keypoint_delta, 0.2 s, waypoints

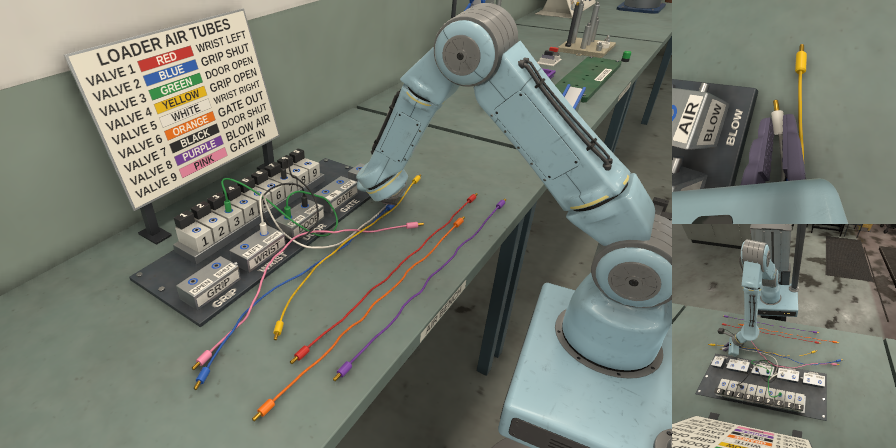R 125 605 1011, 26 61 75, 95 0 -33, 12. Base. Camera 1472, -2 57 82, 100 3 0

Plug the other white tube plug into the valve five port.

R496476502516505490494506496 B500500500
